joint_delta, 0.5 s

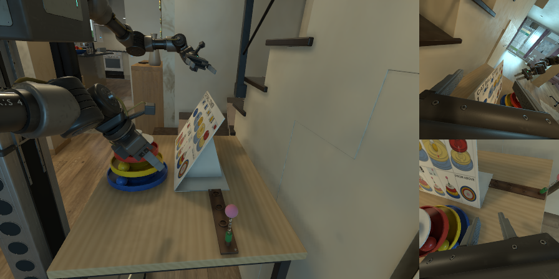R joints 19 53 -68 129 -13 -58 -115, 376 -201 163, 52 29 -80, 49 -87 1, 40. L joints 31 55 -23 83 -60 37 -133, 553 332 362, 33 -92 -23, -90 -38 24, 110. Torso joints 902. Camera 439 -721 459, 14 91 -40, 99 -13 6

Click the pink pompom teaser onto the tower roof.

R462527563310638695480500 L500500500500500499500500
